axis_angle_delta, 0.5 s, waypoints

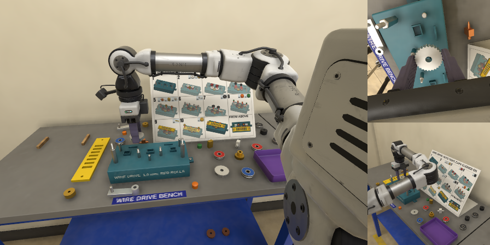R 636 281 113, 2 0 -100, 100 0 2, 44. Base. Camera 143 184 412, 88 -9 -47, -11 -99 -1

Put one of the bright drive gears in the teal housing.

position: -3.2 -0.4 0.1; rotation: -0.26 0.96 -0.06 0.4; gripper: 3.4
base: 0.0 0.0 0.0
